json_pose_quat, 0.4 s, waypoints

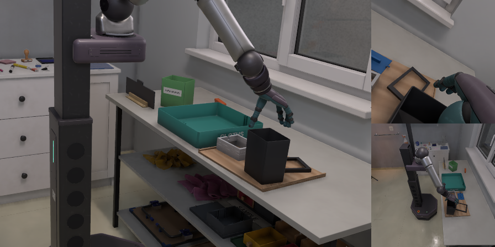R 440 -425 193, 1 9 -100, 100 -4 1, 96, tips 15 -15 122, 21 106 124, 4 108 125, -13 109 121, -28 107 101. Base. Camera -488 -1629 660, 44 84 -31, 90 -44 7
{"arm": {"position": [0.440, -0.425, 0.193], "rotation": [0.029, -0.720, -0.692, -0.036], "gripper": 0.096, "thumb": [0.015, -0.015, 0.122], "index": [0.021, 0.106, 0.124], "middle": [0.004, 0.108, 0.125], "ring": [-0.013, 0.109, 0.121], "little": [-0.028, 0.107, 0.101]}, "base": [0.000, 0.000, 0.000]}

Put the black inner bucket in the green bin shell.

{"arm": {"position": [0.441, -0.431, 0.156], "rotation": [0.024, -0.721, -0.692, -0.038], "index": [0.021, 0.108, 0.123], "middle": [0.004, 0.109, 0.124]}}
